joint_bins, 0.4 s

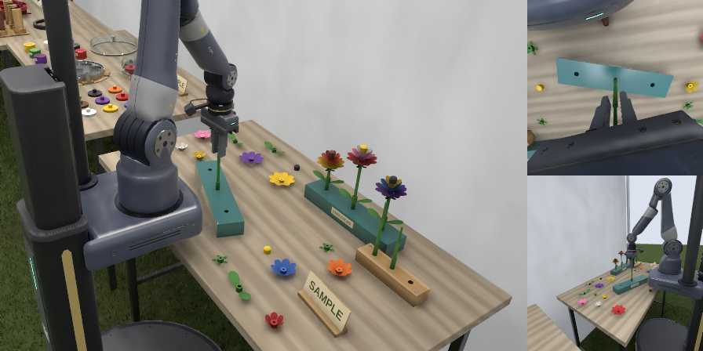R joints -21 18 123 1 38 13, 314 100 176, 0 1 -100, -12 99 1, 19. Torso joints 550. Base. Camera -359 -1013 876, 52 69 -51, 82 -57 6

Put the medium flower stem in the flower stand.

128 101 118 127 165 129 45 128 128 128 128
